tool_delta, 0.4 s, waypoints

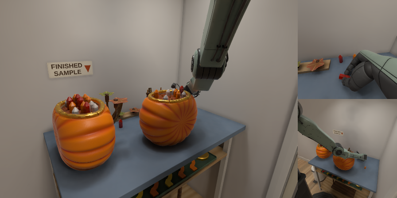R 66 391 952, -58 80 -15, -24 0 97, 1, tips 20 40 148, 22 69 149, 8 52 78, -13 50 70. Base. Camera 414, 1 31 95, 100 -2 0

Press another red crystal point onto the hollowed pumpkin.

R489472438517473485499t500509498i501491497m500501498r500501497 B500500500
